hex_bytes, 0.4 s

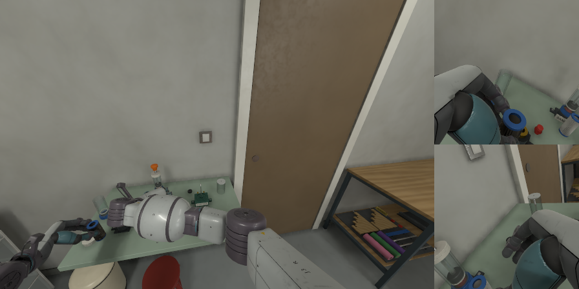R -324 573 591, -33 66 67, 90 0 44, 53, tips 22 21 153, 30 95 155, 6 95 154. L -504 553 384, 47 63 61, 79 1 -62, 28, tips 21 -32 153, 30 -82 154, 6 -78 155. Camera 707, 0 42 91, 100 0 0

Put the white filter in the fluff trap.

813819AE089A7907688DD800800800800800800800800800800800800800800800E41800800800800800800800800800
